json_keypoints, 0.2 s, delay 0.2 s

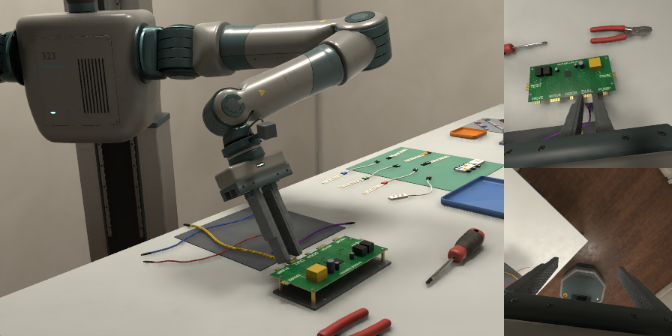R 650 30 293, 0 0 -100, 0 -100 0, 128. L 518 522 38, 28 41 -87, 82 -57 -1, 19. Camera 1461 634 473, -94 -17 -29, -16 99 -4
{"right": {"points": [650.3, 29.9, 413.1, 650.0, 103.7, 293.0, 650.2, -44.3, 293.2]}, "left": {"points": [484.4, 472.8, 142.1, 533.8, 510.6, 37.6, 501.5, 533.1, 37.9]}}

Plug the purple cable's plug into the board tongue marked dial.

{"right": {"points": [650.4, 29.8, 412.9, 650.1, 103.7, 292.9, 650.3, -44.3, 293.0]}, "left": {"points": [491.0, 482.7, 141.7, 532.8, 526.2, 37.5, 516.0, 538.0, 37.6]}}
